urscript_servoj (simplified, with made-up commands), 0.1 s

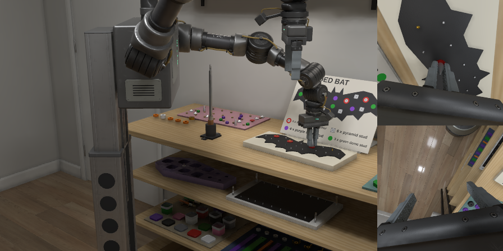R joints -27 142 34 98 -77 44 131, 476 -416 451, 0 0 -100, 0 100 0, 110. L joints 86 2 -128 42 -60 24 -111, 660 173 47, 0 1 -100, -93 -36 0, 13. Torso joints 781. Base. Camera 286 -1647 679, -6 95 -29, 100 6 -2
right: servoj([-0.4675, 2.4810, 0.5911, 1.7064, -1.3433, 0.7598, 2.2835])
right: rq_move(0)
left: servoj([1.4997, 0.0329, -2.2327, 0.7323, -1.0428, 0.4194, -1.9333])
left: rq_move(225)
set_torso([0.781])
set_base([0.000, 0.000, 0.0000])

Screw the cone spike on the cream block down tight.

right: servoj([-0.4711, 2.4824, 0.5906, 1.7029, -1.3419, 0.7599, 2.2824])
left: servoj([1.5153, 0.0270, -2.3061, 0.7545, -0.9760, 0.4691, -2.3700])
left: rq_move(255)
set_base([0.000, 0.000, -0.0001])
